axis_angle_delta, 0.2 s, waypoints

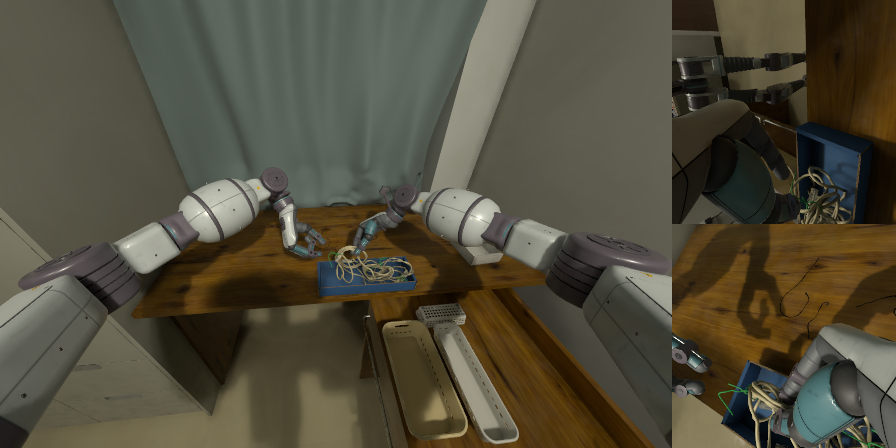R 758 -70 217, -68 52 -52, 72 37 -58, 0, tips 22 46 154, 27 64 155, 9 56 79. L 737 58 253, 9 -81 -58, 87 -22 43, 9, tips 21 -37 153, 24 -79 155, 8 -54 93. Base. Head 0 36. Camera 173 0 751, 81 0 -58, 0 -100 0

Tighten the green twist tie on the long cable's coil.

right position: 0.0 0.0 0.1; rotation: -0.08 -1.00 0.06 0.1; thumb: 0.1 1.6 -0.6; index: 0.2 -1.5 -0.6; middle: 0.0 0.0 0.0
left position: -0.1 -0.1 -0.1; rotation: 0.09 -0.80 -0.59 18.7; gripper: 0.9; thumb: 0.0 0.0 0.0; index: 0.0 0.0 0.0; middle: 0.0 0.0 0.0
base: 0.0 0.0 0.0
